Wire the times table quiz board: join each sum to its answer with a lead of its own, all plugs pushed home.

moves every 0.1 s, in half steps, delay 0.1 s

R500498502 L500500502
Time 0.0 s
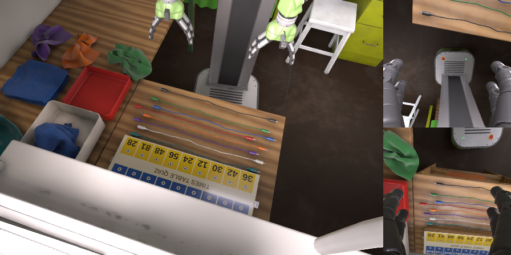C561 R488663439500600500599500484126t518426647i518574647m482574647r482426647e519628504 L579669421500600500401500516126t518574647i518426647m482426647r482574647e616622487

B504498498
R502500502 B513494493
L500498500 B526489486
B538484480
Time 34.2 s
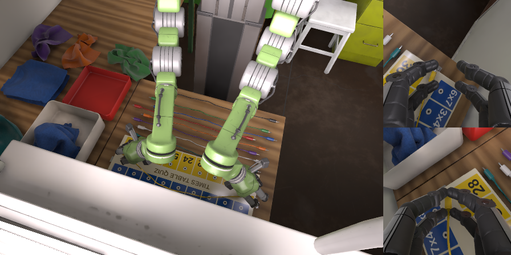C561 R449705341445579527571528564000t518495647i518507647m482511647r482493647e486656402 L558696303558580488521471407026t518521647i518479647m482479647r482521647e557652379

R516486507453534479500 L482508501523530458500
R516486507453532479500 L482512501525530456500
R516488505455532479500 L484518503523528458500
R514492505463526482500 L486522503520524465500
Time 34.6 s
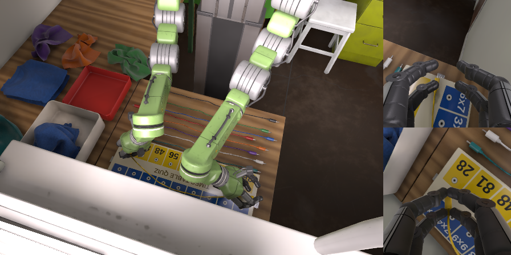C561 R453703342463593508588533534000t518495647i518507647m482511647r482493647e484663412 L555698303577563487495485401026t518521647i518479647m482479647r482521647e548648375

R510492503473520488500 L490526503514518473500
R508494502483512491500 L494524502509512483500
R504498502492506495500 L498520502504506492500
R502498502496502498500 L500510502
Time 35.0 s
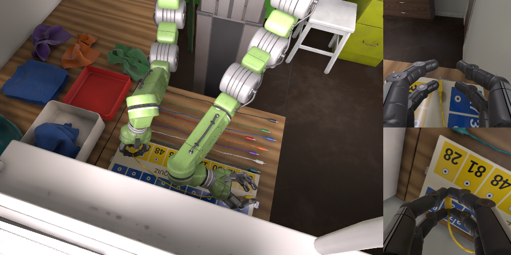C561 R455702342473596492595528514000t518495647i518507647m482511647r482493647e483669418 L552703303586548483481499402026t518521647i518479647m482479647r482521647e542648373

L500504502500502500500
hold
hold
hold
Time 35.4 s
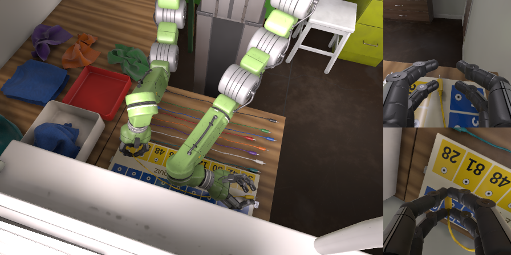C561 R456702342473596491595528512000t518495647i518507647m482511647r482493647e483670419 L552704302587547482479500402026t518521647i518479647m482479647r482521647e541649373

hold
L504498502
R502498500
hold
hold
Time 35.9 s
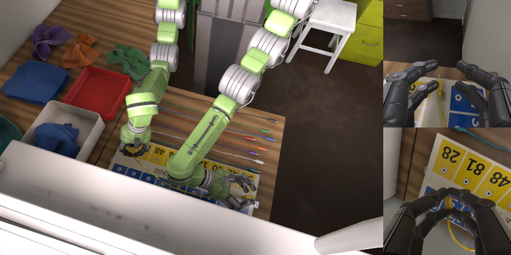C561 R456702342473596491595528512000t518495647i518507647m482511647r482493647e483670419 L552704302586547481479500402026t518521647i518479647m482479647r482521647e542649373

hold
Re500498498 L507508510500492500500t500495500i500505500m500505500r500495500e497506490
L509520515500484500500
R502500502 L509532515500482500500t500499500i500502500m500502500r500498500
L509538513500484500500t500494498i500510497m500510497r500490497
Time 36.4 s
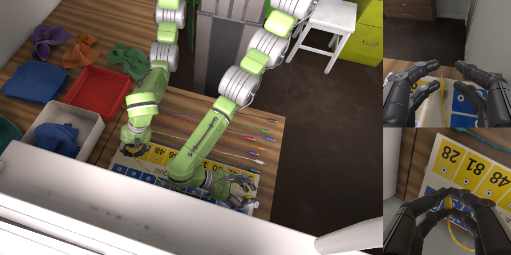C561 R456702342473596491595528512000t518495647i518507647m482511647r482493647e483670419 L553707304587547486484500401019t518518647i518482647m482482647r482518647e541650371

L507540512t500498500i500502500m500501500r500499500
L504534506t500494498i500508497m500508497r500492497
L502524504500500502500t500501501i500497501m500497501r500503501
L502514504
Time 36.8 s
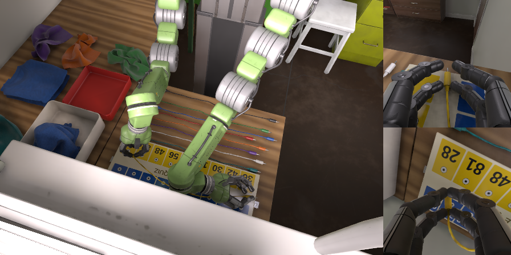C561 R456702341473596491595528512000t518495647i518507647m482511647r482493647e483670419 L554715306588546493491500400010t518514646i518487646m482487646r482513646e539652367

hold
L502502504
Lr500503501
Lm500497501
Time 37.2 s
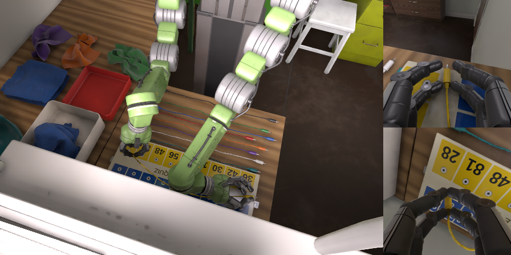C561 R456702342473596491595528512000t518495647i518507647m482511647r482493647e483670419 L554716306588547493492500400014t518515647i518485646m482486646r482513646e539652366

Lt500497500i500502500m500501501r500500501
Lt500495500i500505500m500503501r500497501
Lt500495500m500504501
Lt500495500i500505500m500505500r500495500
Lt500495500i500505500m500506499r500494499
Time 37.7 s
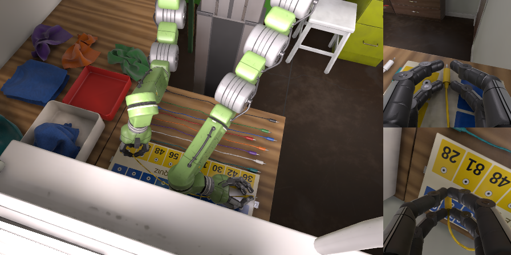C561 R456702342473596491595528512000t518495647i518507647m482511647r482493647e483670419 L554716305588547492492500400006t518511647i518488646m482486647r482513647e539652366

Lt500495500i500505500m500507499r500494500
Li500505500m500507499r500495500
Lt500499499i500502499m500504498r500498499
L506502502t500497498i500505497m500507497r500495497
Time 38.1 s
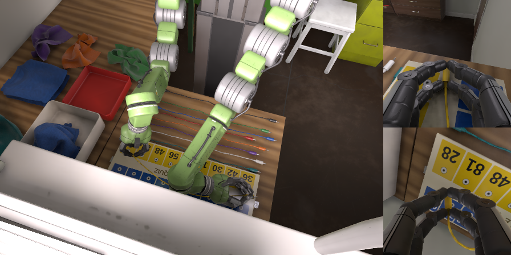C561 R456702342473596491595528512000t518495647i518507647m482511647r482493647e483670419 L554716306588547493492500400000t518506647i518492647m482488648r482508647e539652366

R504498500 L504492502e506512508
R508498502 L500478502496498504500e513522513
R510498501 L498462506491492511500
R508498504 L501452510487486517500
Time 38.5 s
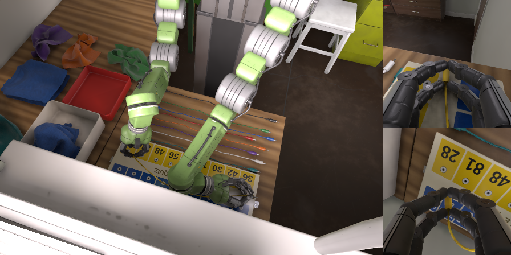C561 R456702341473596491595528512000t518495647i518507647m482511647r482493647e483669419 L553715305588548493492500400000t518506646i518493646m482489647r482508646e540654368

L501458510489486519500
R502496502e500506492 L500468506491488515500
L500484504495494508500
hold
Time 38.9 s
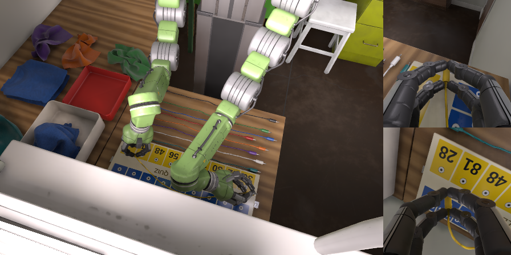C561 R457702342473596491595528512000t518495647i518507647m482511647r482493647e483669419 L553707306582558496501491400000t518506646i518493646m482489647r482508646e544657372

hold
hold
hold
hold
hold
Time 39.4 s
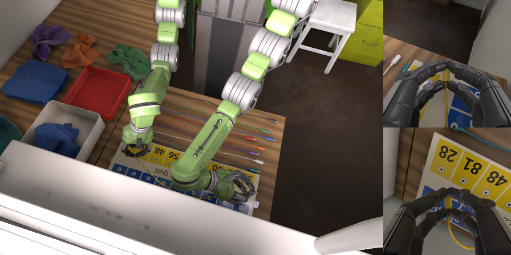C561 R457702342473596491595528512000t518495647i518507647m482511647r482493647e483670419 L553707306581559496502490400000t518506646i518493646m482489647r482508646e545657372

hold
L500496504
hold
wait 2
R496492508494504498500 L496494506496496504500
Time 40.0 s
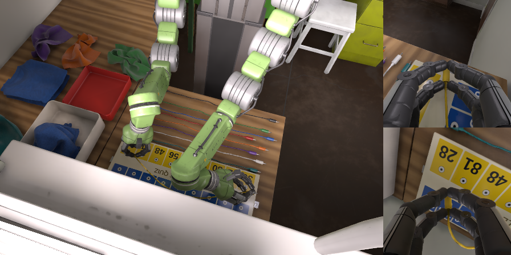C561 R457702342473596491595528512000t518495647i518507647m482511647r482493647e483670419 L553706307581559496502490400000t518506646i518493646m482489647r482508646e545657372

R491484517488508493500 L489490511493490510500
R480474531477514487500 L477482519485484521500
R469468544469518482500 L468476526480480529500
R456466561463524478500 L458470533474474538500
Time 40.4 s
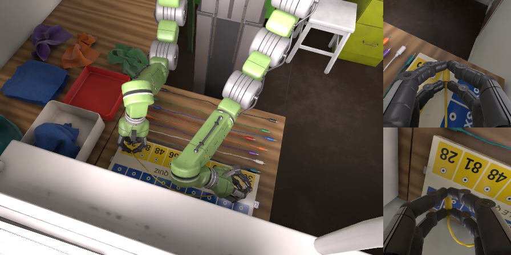C561 R454698345478596481597522502000t518495647i518507647m482511647r482493647e482672423 L549704309575566498512484402000t518506646i518493646m482489647r482508646e545656374

R450468569460526476500 L452468537473470544500
R452478565465522480500 L448468537471468546500
R459488555473516484500 L446468537471466546500
R472496538483510491500 L440472540473466546500
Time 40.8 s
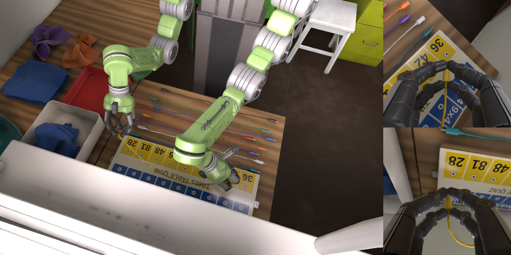C561 R444693358488590459598505483000t518495647i518507647m482511647r482493647e480679438 L538699316552585495538471412000t518506646i518493646m482489647r482508646e549657380

R483500521492506495500 L432476542473466546500
R495502510 L421482547471466546500
L411486552471466546500
R502500502500500502500 L399488556471468548500
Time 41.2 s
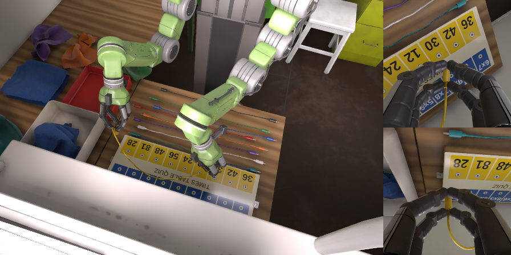C561 R441693361490588454598500479000t518495647i518507647m482511647r482493647e480682444 L522694324525596484566471431000t518506646i518493646m482489647r482508646e552660389

L393490559471468546500
L393496559473468546500
L395500555473470544500
L401510550476474538500
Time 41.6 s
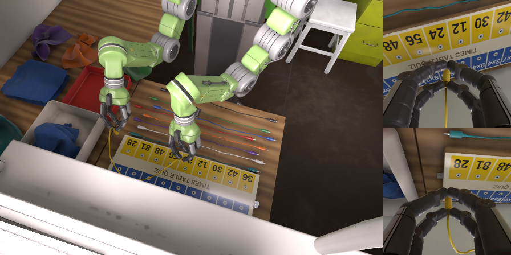C561 R441693361490588454598500479000t518495647i518507647m482511647r482493647e480682444 L499693335499594466587484454000t518506646i518493646m482489647r482508646e549674397

L411522546480480531500
L428538538486486525500
L444548530489490517500
L463548520495494510500
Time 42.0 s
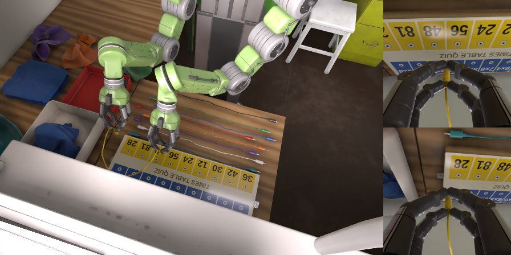C561 R441693361490588454598500479000t518495647i518507647m482511647r482493647e480682444 L481699343487587453595497468000t518506646i518493646m482489647r482508646e546682405

L477544513496498506500
L490534507498500504500
L500522502
L504510500
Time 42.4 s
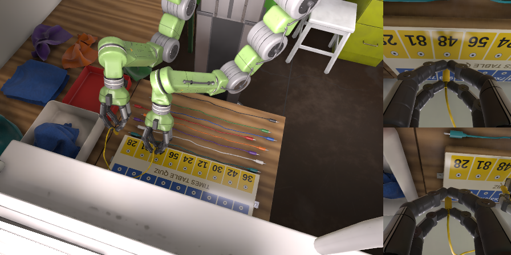C561 R441693361490588454598500479000t518495647i518507647m482511647r482493647e480682444 L476707346485586451595500470000t518506646i518493646m482489647r482508646e547685409

hold
hold
hold
hold
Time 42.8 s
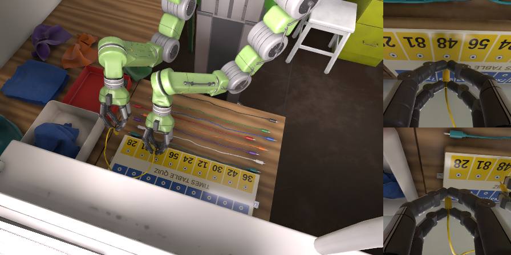C561 R441693361490588454598500479000t518495647i518507647m482511647r482493647e480682444 L476708345485586451595500469000t518506646i518493646m482489647r482508646e548685409

hold
L502498500
L502498498
hold
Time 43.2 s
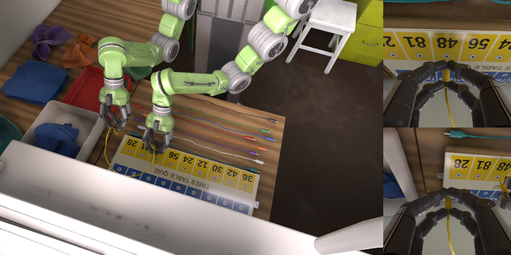C561 R441693361490588454598500479000t518495647i518507647m482511647r482493647e480682444 L476708345484586451595500469000t518506646i518493646m482489647r482508646e548685409

hold
hold
hold
hold
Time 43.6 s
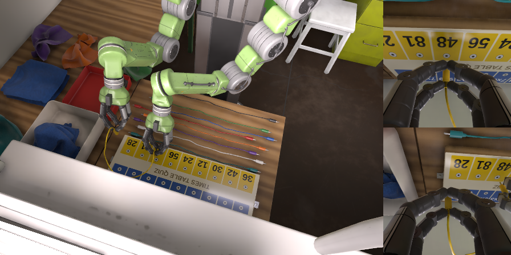C561 R441693361490588454598500479000t518495647i518507647m482511647r482493647e480682444 L476708345485586451595500469000t518506646i518493646m482489647r482508646e548685409

hold
L504504504498500500500
L504510504496500502500
L504516504
L502516504498500502500
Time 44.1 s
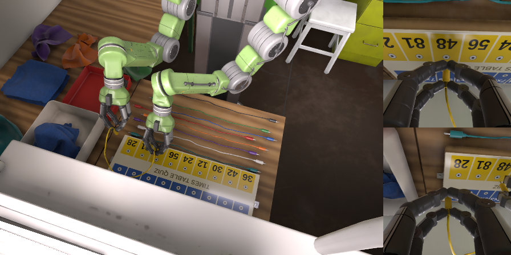C561 R441693361490588454598500479000t518495647i518507647m482511647r482493647e480682444 L476708345485585450595499469000t518506646i518493646m482489647r482508646e549686410

L502518504498500502500
L502516502
L502514502
L502508502
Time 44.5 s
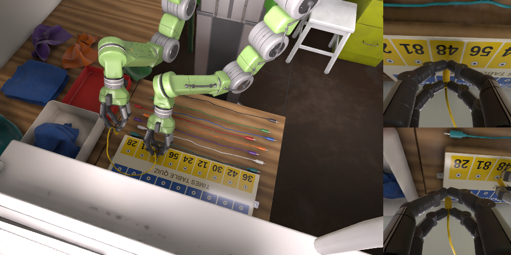C561 R441693361490588454598500479000t518495647i518507647m482511647r482493647e480682444 L476712346483584449595500469000t518506646i518493646m482489647r482508646e551687411

L502504502
hold
hold
L504508502
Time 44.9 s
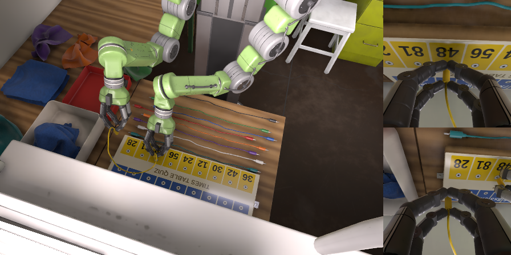C561 R441693361490588454598500479000t518495647i518507647m482511647r482493647e480682444 L476713346483584449595501470000t518506646i518493646m482489647r482508646e551687411

L504514502
L504522504
L502528504
R500498500 L504532506
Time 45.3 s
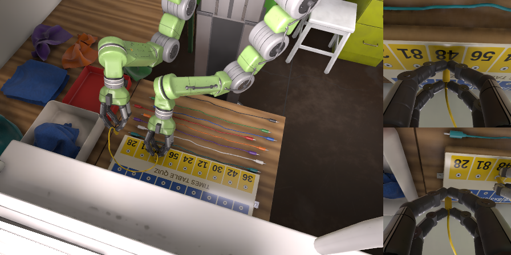C561 R441693361490588454598500479000t518495647i518507647m482511647r482493647e480682444 L476715346483584448595501469000t518506646i518493646m482489647r482508646e552688411

L504538506
L504534504
hold
L504518504506500496500
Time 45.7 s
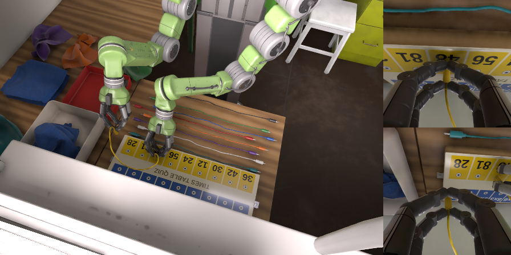C561 R441692362490588454598501479000t518495647i518507647m482511647r482493647e480682443 L476717346482583447595501470000t518506646i518493646m482490646r482508645e553688412

L504506502
L502496500
L502488498
L502488500
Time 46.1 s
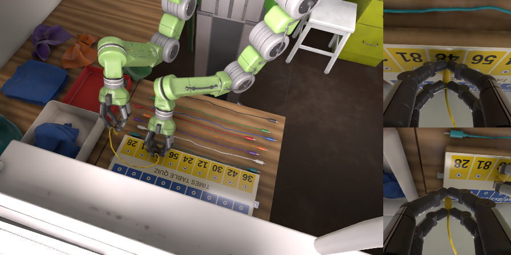C561 R441693361490588454598500479000t518495647i518507647m482511647r482493647e480682443 L476716346483584448595500470000t518506646i518493646m482489646r482508646e552688412

hold
hold
L502496500
hold
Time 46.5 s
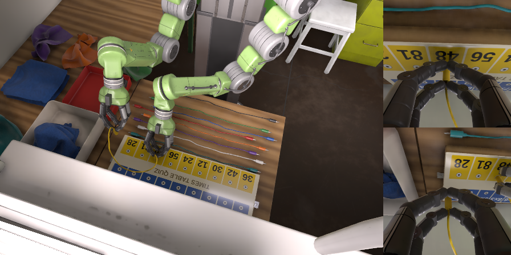C561 R441693361490588454598500479000t518495647i518507647m482511647r482493647e480682444 L476715346484584449595500470000t518506646i518493646m482491646r482506646e551688411

hold
hold
hold
hold
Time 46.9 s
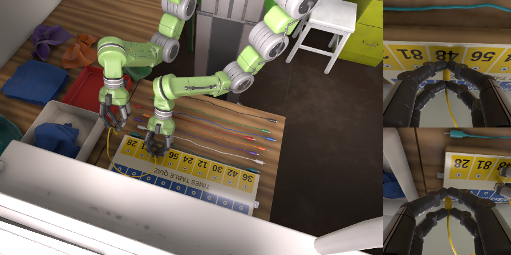C561 R441693361490588454598500479000t518495647i518507647m482511647r482493647e480682444 L476715346484584449595500470000t518506646i518493646m482491646r482506646e551688411

R505498484498502500500 Lr500497499
R506498462496504500500 Lt500501499i500500499m500501499r500501499
R508496431496508500500 L502498500t500508500i500493500m500494500r500508500
R509498411494512500500 L502496500t500514500i500487500m500489500r500514501
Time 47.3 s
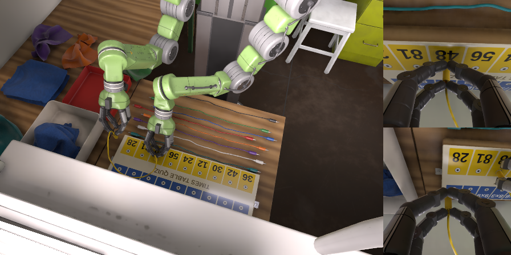C561 R441693356489588453597500477000t518495647i518507647m482511647r482493647e479682441 L476715346484584449595500470000t518507646i518493646m482491646r482507645e551688411

R510510407494512502500 L504492504t500513501i500487501m500489501r500513502
R509526423494510502500 L505484510
R507544451 L507466520r500504500
R505556476496502500500 L510448525
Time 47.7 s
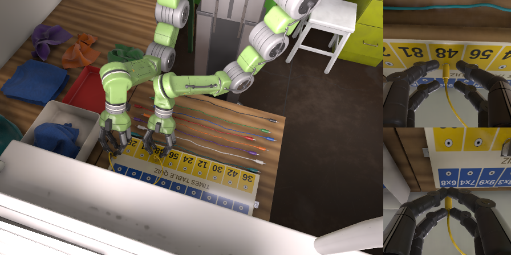C561 R443696338484586452595500470000t518495647i518507647m482511647r482493647e477682430 L477713346483584449595500470025t518521647i518480646m482480647r482520647e551688411

R504554492 L512432525
R502540500 L513426515502502500500
R502524502 L513436481504506498500
L513452445506508496500
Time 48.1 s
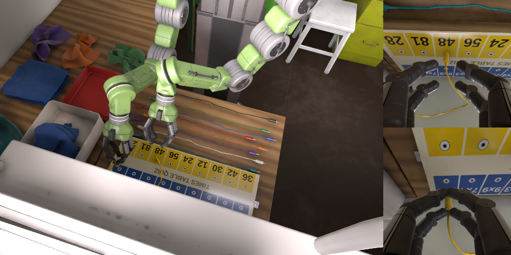C561 R443706336484586451595500469000t518495647i518507647m482511647r482493647e478684432 L479699350482584449595501468026t518521647i518479647m482479647r482521646e550686412

R502502500 L509468415508510496500
L508478405510512497500
L507486421508510498500
L507490447
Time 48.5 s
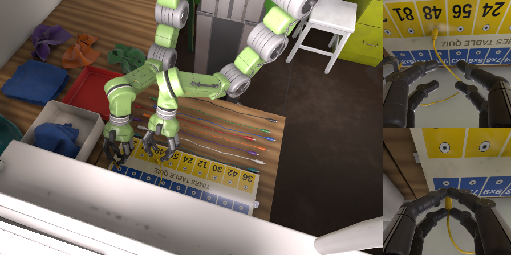C561 R443707336484586451595500469000t518495647i518507647m482511647r482493647e479685432 L480693333481588456592500461026t518521647i518479647m482479647r482521646e545680401

L505494478500502500500
hold
L502498502
hold
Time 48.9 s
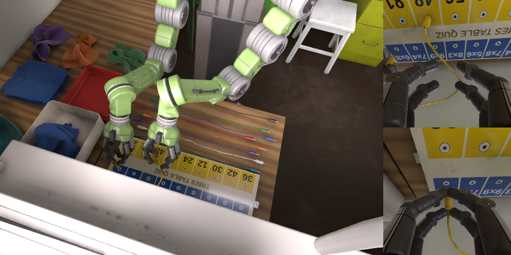C561 R443707336484586451595500469000t518495647i518507647m482511647r482493647e479685433 L481693328481588457592500460026t518521647i518479647m482479647r482521646e544678396

hold
hold
hold
hold
R500504504498500500500
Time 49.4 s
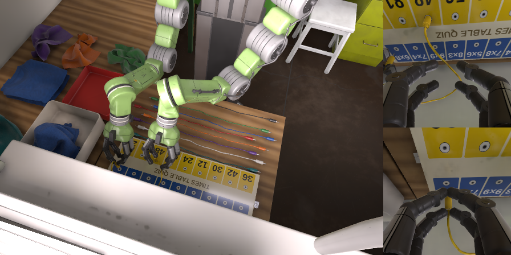C561 R443707336484586451595500469000t518495647i518507647m482511647r482493647e479685432 L480693328481588457592500460026t518521647i518479647m482479647r482521646e544678396

R500510504
R498516504496500502500
R498518504
R500520504
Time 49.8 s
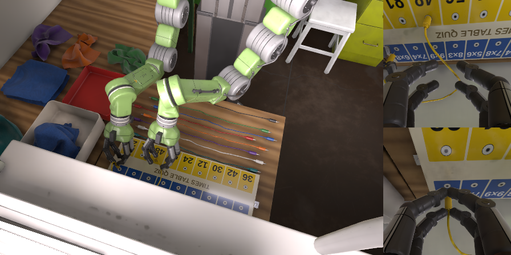C561 R442710336484585449595500469000t518495647i518507647m482511647r482493647e479686434 L480693328481588457592500460026t518521647i518479647m482479647r482521646e544678397

R502516502
R502514500
R502508500
R502504502
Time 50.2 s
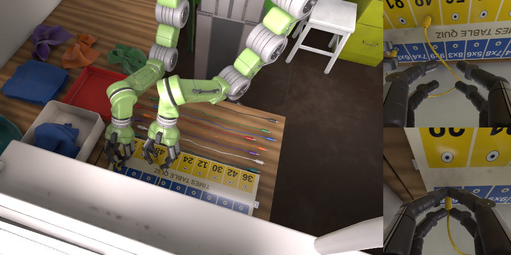C561 R442713336484584449595500469000t518495647i518507647m482511647r482493647e480687436 L480693328481588457592500460026t518521647i518479647m482479647r482521646e544678397

hold
hold
hold
R502508502
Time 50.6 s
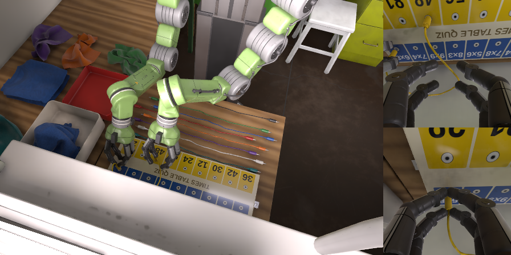C561 R442713337484584449595500469000t518495647i518507647m482511647r482493647e480687436 L480693328481588457592500460026t518521647i518479647m482479647r482521646e544678396

R502514504
R502522506
R502530506
R504534506
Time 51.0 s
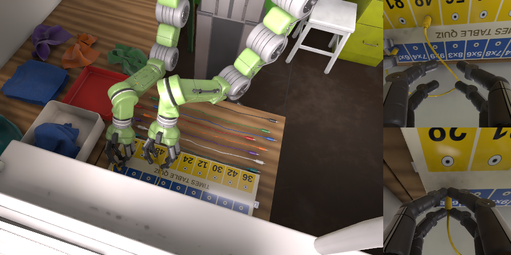C561 R442715337483584448595500470000t518495647i518507647m482511647r482493647e480688437 L481693328481588457592500460026t518521647i518479647m482479647r482521646e544678396

R504538506
R502534504
R502528506
R502518504
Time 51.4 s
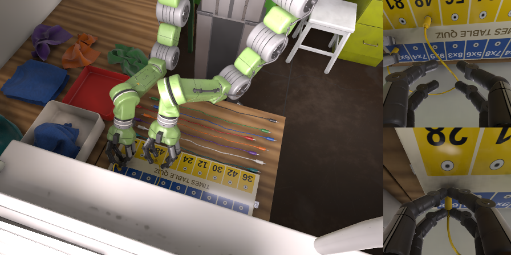C561 R442717337483583447595500470000t518495647i518507647m482511646r482493646e481688438 L481692329481588457592500460026t518521647i518479647m482479647r482521646e544678396

R502506502
R502496500
R500488500
R500488500
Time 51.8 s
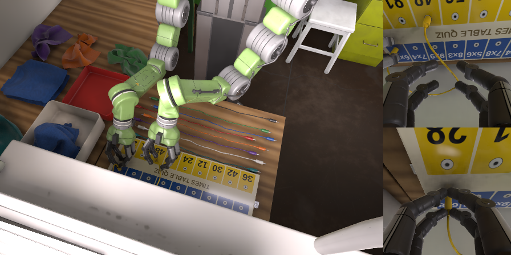C561 R442716337484584449595500469000t518495647i518507647m482511647r482493647e480688437 L480693328481588457592500460026t518521647i518479647m482479647r482521646e544678396

hold
hold
hold
hold
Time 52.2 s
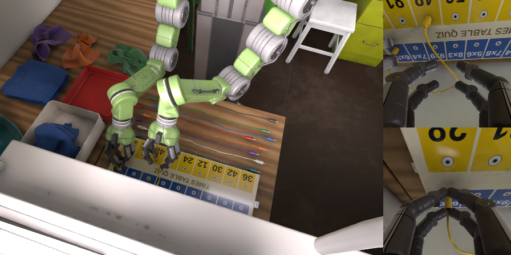C561 R442715337484585449595500469000t518495647i518507647m482509647r482494647e480687436 L480693328481588457592500460026t518521647i518479647m482479647r482521646e544678397

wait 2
Rt500504498i500494498m500495498
Rt500498499i500500499m500500499r500499499
Rt500489500i500509500m500508500r500490500
Rt500485500i500514500m500511500r500486500
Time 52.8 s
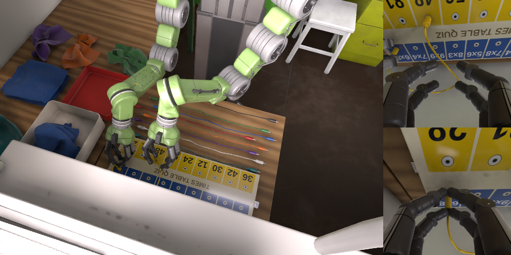C561 R442715337484585449595500469000t518493647i518507647m482510646r482493646e480687436 L480693328481588457592500460026t518521647i518479647m482479647r482521646e544678396

Rt500488500i500513500m500511500r500487500
Rm500506500
hold
Ri500501500
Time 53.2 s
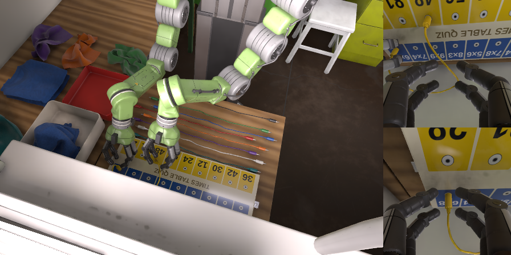C561 R442715337484584449595500469025t518479647i518520647m482520646r482480646e480687436 L480693328481588457592500460026t518521647i518479647m482479647r482521646e544678396

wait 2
R502496502
R504490504
R505480510
R507464518
R509448523
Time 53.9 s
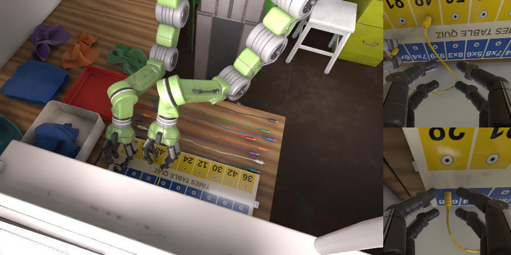C561 R443713337484585449595500469026t518479647i518521647m482521646r482479646e480687436 L480693328481588457592500460026t518521647i518479647m482479647r482521646e544678396

R512436531
R512432533
R512444527
R509460517
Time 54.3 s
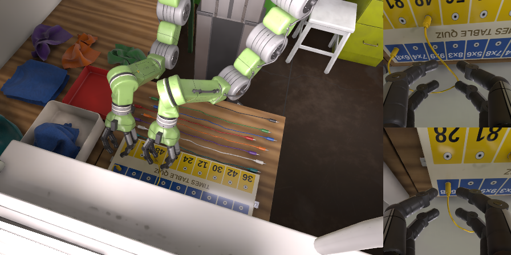C561 R444701343484584449595500469026t518479647i518521647m482521646r482479646e480686438 L480693328481588457592500460026t518521647i518479647m482479647r482521646e544678396

R504480508
hold
hold
hold
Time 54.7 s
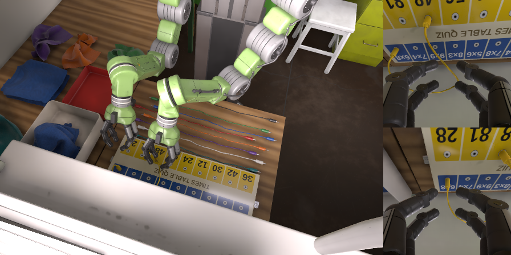C561 R445696345484584449595500469026t518479647i518521647m482521646r482479646e480684437 L480693328481588457592500460026t518521647i518479647m482479647r482521646e544678396

B498500500
B488501499
B473503497
B461505495
